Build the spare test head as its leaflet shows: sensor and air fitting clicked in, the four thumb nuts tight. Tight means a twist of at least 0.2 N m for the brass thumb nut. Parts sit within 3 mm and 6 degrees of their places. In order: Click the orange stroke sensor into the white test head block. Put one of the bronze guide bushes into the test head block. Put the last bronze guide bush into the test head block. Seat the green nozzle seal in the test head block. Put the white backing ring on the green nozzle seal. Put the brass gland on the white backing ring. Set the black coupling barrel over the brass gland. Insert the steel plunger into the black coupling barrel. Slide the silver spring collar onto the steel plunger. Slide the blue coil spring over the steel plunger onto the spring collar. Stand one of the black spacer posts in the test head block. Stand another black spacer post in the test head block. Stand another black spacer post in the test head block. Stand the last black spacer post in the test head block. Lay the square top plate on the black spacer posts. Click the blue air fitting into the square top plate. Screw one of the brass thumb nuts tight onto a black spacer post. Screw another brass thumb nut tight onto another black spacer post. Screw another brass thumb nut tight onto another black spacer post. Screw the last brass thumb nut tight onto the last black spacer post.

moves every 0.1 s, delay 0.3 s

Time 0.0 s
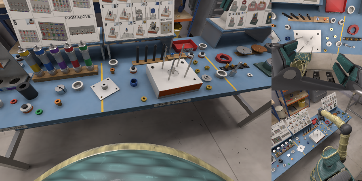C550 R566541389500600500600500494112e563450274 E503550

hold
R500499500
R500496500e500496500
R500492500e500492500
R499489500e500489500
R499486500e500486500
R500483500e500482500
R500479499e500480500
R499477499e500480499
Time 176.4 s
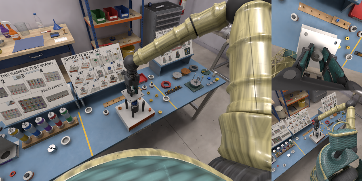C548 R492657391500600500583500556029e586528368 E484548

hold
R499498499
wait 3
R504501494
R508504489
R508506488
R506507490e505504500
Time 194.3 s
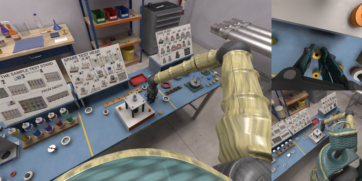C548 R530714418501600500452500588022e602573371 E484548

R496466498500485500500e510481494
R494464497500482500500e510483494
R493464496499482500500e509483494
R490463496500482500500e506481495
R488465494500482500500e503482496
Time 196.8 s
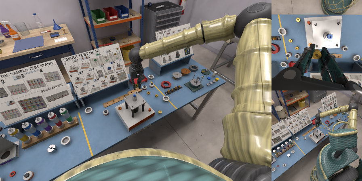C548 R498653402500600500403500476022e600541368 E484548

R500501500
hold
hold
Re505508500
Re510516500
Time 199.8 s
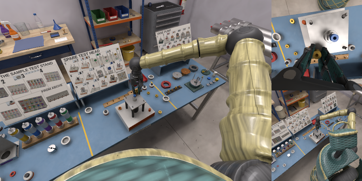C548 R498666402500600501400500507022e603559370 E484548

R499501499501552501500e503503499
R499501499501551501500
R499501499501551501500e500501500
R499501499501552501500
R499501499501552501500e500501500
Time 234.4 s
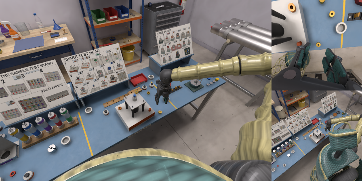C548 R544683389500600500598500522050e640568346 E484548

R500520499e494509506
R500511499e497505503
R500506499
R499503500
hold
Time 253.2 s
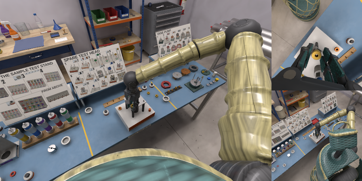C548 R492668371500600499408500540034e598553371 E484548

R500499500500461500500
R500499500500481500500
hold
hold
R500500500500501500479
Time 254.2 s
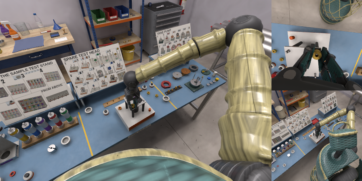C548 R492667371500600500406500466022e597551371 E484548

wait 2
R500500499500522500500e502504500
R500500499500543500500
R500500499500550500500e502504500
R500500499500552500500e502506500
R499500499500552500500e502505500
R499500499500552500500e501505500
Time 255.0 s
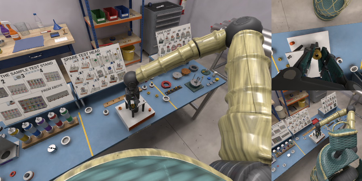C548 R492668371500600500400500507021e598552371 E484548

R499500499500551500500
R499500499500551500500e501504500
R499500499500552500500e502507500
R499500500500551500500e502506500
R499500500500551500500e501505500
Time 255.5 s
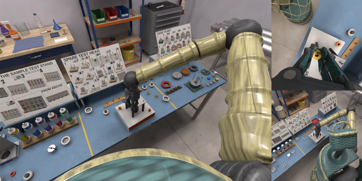C548 R492668371500600500450500587021e599554371 E484548

R499500500500552500500e503505499
R499500500500552500500e501505500
R499500500500552500500e502505500
R499500500500551500500e501505500
R499500500500551500500e503506499
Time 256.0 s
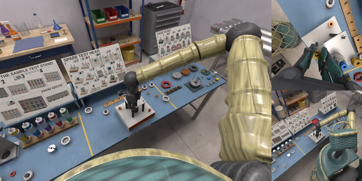C548 R492667371500600500545500589021e601557371 E484548

R499500500500551500500
R499500500500552500500e502505500
R499500500500552500500
R500500500500552500500e501505500
R500500500500551499500e502508500
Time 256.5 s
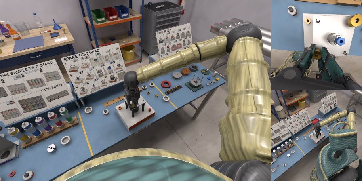C548 R492667371500600500599500513021e602559371 E484548

R500500500500551500500
R500500500500552500500e503506499
R500500500500548500500
R500500500500530500500
hold
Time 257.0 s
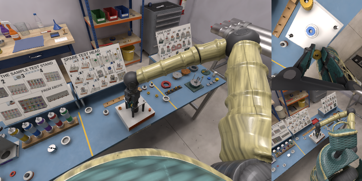C548 R492668371500600500566500424021e603562370 E484548

hold
hold
hold
R500500500500500500515
R500500500500500500513
hold
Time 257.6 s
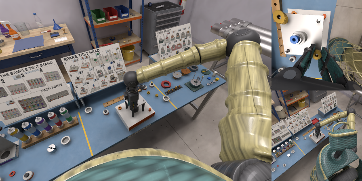C548 R492667371500600500534500406021e603562370 E484548

hold
R499500499500496500500
R499500499500478500500e498500501
R500500500500459500500e500499500
R500500500500451500500
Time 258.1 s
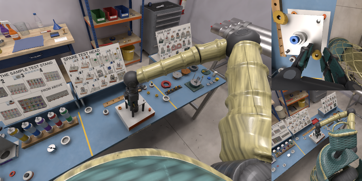C548 R492667371500600500537500407035e603562370 E484548

R500500499500449500500e498496500
R499498500500448500500
R500500500500448500500e496495501
R499499500500449500500e497496501
R499500500500449500500e497496501
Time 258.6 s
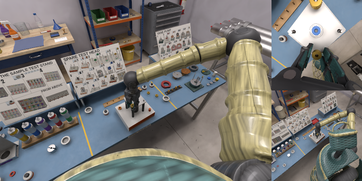C548 R492667371500600500595500470035e602560370 E484548

R500500500500448500500e498496500
R500499500500448500500e497496500
R500500499500449500500
R500499500500449500500e499495500
R499499500500449500500
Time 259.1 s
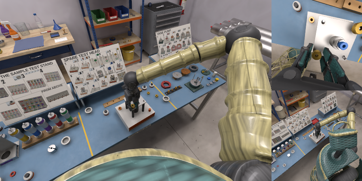C548 R492668371500600500578500563035e601558371 E484548

R500500499500449500500e499496500
R500500500500449500500
R500500500500449500500e499497500
R499499500500449500500
R499500499500449500500e497497501
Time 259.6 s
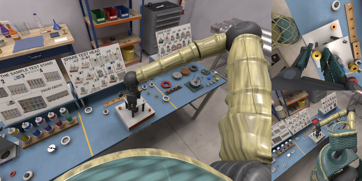C548 R493668371500600499491501600035e599555371 E484548

R499499500500448500500e500497500
R500500500500448500500
R500500500500448500500e499496500
R499499499500449500500
R500500500500449500500e497497501
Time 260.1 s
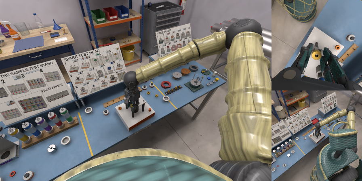C548 R492667371500600499412500548035e598552371 E484548

R500500500500452500500
R500500500500470500500e500499500
hold
R500500500500499500500
R500499500500500500478
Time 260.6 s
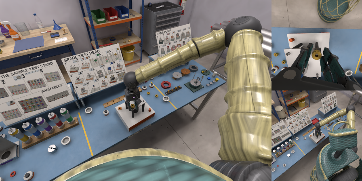C548 R492668371500600500406500466035e597551371 E484548

hold
hold
hold
hold
hold
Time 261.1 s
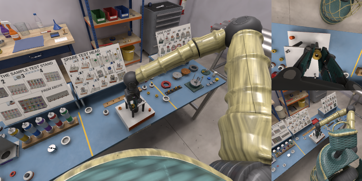C548 R492668371500600500406500465021e597551371 E484548

R500500500500522500500
R500500500500544500500e501503500
R500500500500551500500e504506499
R500500499500552500500e504506499
R499500499500552500500
R499500499500551500500e503504500
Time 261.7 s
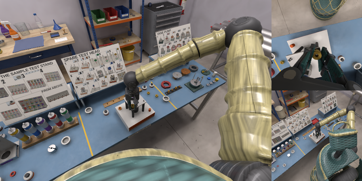C548 R493668371500600499401500517021e598552371 E484548

R499500500500551500500
R499500500500552500500e502505500
R499500500500552500500e503506500
R499500500500551500500e502506500
R499500500500551500500e501505500
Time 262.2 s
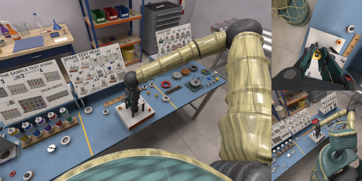C548 R492668371500600499460500591021e599554371 E484548

R499500500500552500500e501505500
R499500500500552500500e501505500
R499500500500551500500e501505500
R499500500500551499500e502505500
R499500500500552499500
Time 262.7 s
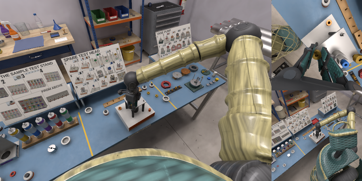C548 R492668371499600500554500584021e601557371 E484548

R499500500500552500500e501504500
R499500500500552500500e502506500
R500500500500551500500e503507499
R500500500500551500500e503507499
R500500500500552499500
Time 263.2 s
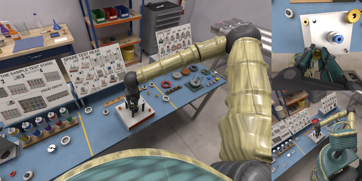C548 R492668371500600500600500502021e602560371 E484548

R500500500500552499500e500505501
R499500500500552500500
R500500500500548500500e503506499
R500500500500529500500
R500500500500510500500
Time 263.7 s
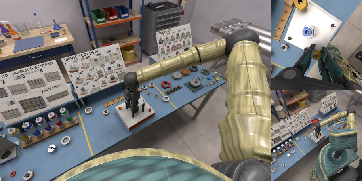C548 R492669371500600500557500418021e603563371 E484548

R500500500500502500500
hold
hold
hold
hold
R500500500500500500514
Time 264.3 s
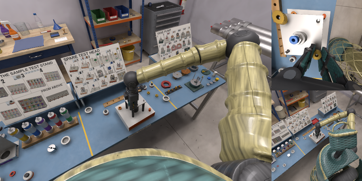C548 R492667371500600500534500406021e603563370 E484548

R500500500500500500513
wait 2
R499500499500488500500
R499500499500467500500e497496501
R499499499500453500500e497495501
R500500500500449500500e499496500
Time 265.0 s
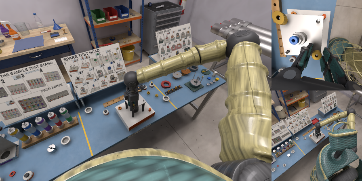C548 R492668371500600500536500407034e603563370 E484548

R500500500500449500500e499496500
R500499500500449500500e498496500
R499499500500448500500
R499500499500448499500e497495501
R499499500500449500500
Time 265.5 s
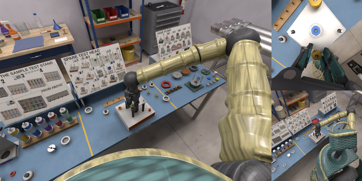C548 R492668371500600500595500469034e602560370 E484548

R500500500500449500500e499496500
R500499500500449500500
R500500499500448500500e497495501
R499500500500448500500e497497501
R499500500500449500500e499497500
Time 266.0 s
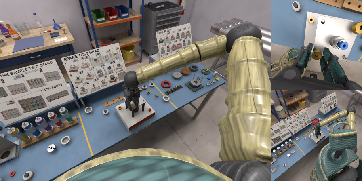C548 R492667371500600500578500562034e600557371 E484548

R500500500500449500500
R500499499500449500500e499495500
R500499500500448500500
R500500500500449500500e499496500
R499500500500449500500e497498501
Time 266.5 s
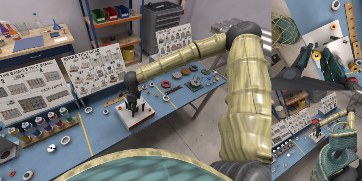C548 R492668371500600500492500600034e599555371 E484548

R499500499500448500500e497497501
R500499500500448500500e498496500
R500500500500449500500
R499499500500449500500e499496500
R499499500500449500500
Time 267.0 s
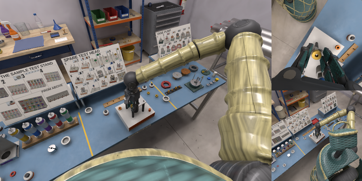C548 R492668371500600499412500548034e598553371 E484548

R500500500500461500500e500497500
R500500500500481500500
hold
hold
R500499500500501500479
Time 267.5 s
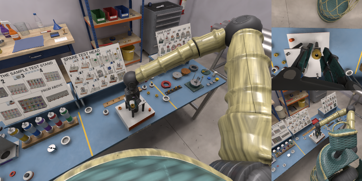C548 R492668371500600500406500467034e597551371 E484548

hold
hold
hold
hold
R500500499500500500491
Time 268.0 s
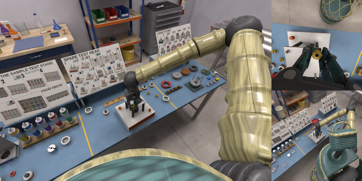C548 R492668371500600499406500466022e597551371 E484548

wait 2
R500500499500521500500e501502500
R500500499500543500500e501504500
R499500499500551500500e502504500
R499500499500552500500e502505500
R499500499500552500500e502505500
